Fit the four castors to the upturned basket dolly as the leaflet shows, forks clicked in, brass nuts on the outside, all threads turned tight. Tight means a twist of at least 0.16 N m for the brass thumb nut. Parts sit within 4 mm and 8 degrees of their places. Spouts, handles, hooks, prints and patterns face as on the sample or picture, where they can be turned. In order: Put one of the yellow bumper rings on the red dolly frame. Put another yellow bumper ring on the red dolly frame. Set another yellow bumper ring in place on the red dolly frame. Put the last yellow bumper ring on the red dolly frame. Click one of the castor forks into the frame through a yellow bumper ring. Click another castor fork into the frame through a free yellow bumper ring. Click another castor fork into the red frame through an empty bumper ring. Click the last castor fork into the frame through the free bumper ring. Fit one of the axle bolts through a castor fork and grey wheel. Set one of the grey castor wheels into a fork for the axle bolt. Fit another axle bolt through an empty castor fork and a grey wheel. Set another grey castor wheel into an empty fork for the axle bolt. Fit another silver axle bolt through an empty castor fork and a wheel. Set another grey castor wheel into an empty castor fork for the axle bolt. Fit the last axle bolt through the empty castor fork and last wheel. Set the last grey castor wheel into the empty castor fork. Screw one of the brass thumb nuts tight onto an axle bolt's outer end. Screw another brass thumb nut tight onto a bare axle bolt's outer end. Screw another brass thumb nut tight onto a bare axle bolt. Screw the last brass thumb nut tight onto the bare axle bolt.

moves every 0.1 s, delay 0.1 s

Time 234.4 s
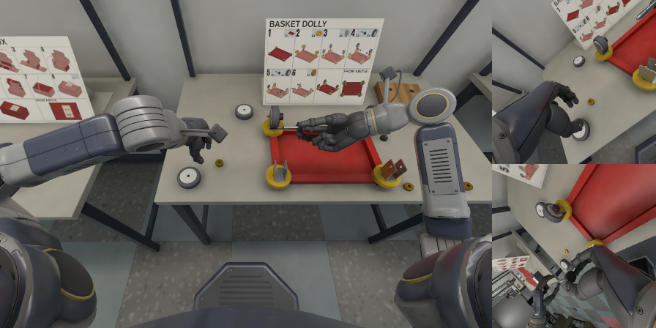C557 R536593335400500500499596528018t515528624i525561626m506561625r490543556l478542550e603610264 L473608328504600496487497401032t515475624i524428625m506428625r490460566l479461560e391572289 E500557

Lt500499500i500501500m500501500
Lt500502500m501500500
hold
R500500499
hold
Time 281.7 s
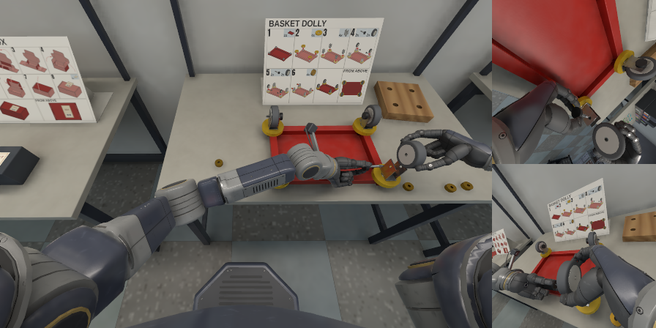C557 R612611329413550497497500600068t515503625i523587625m507587626r490543556l478541551e608607251 L586627329600500503501403474018t516471625i523437625m506438626r490457556l478458551e463610294 E500557

Rt503516500
hold
hold
hold
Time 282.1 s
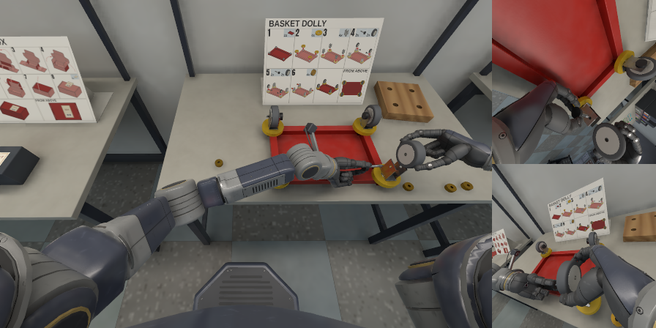C557 R612611329413550497497500600068t516503625i523587625m507586626r490543556l478541551e608608251 L586627329600500503501403474018t515471624i524438625m506437626r490457556l478458551e463610294 E500557

hold
hold
R499500499 L502499499500501500500
R500502499t500516500m500493499 L506499499500502501500
R500505499500501500500 L507499499500503501500
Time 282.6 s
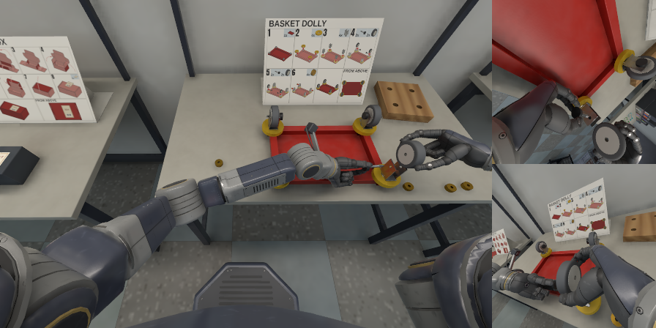C557 R612611329413550497497500600068t517503625i523587625m507586626r490543556l478541551e608608251 L587627329600500502500403474018t515471624i524438625m506437626r490457556l478458551e463610294 E500557

R500507499500501499500 L506500499
R499509499 L503499499500501500500
R499511499
R499512499
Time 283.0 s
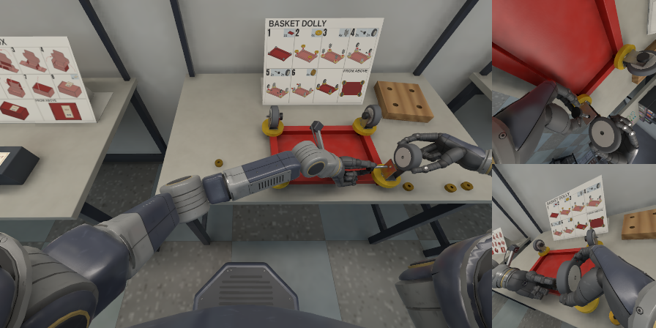C557 R612615329414551498498500600068t516503625i523587625m507586626r490543556l478541551e607609250 L590627329600501500501403474018t515471624i524438625m506437626r490457556l478458551e466608295 E500557

R499513499
R499515499
R499515498
R499513498
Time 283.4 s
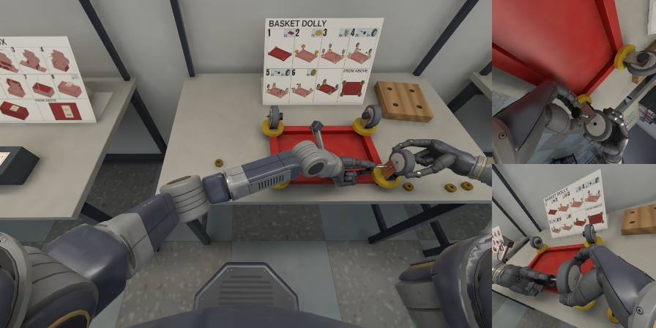C557 R613622329414551498498500600068t516503625i523587625m507586626r490543556l478541551e605610250 L590627329600501500501403474018t515471624i524438625m506437626r490457556l478458551e466608295 E500557

R499511499
R499507499
R499504499
hold
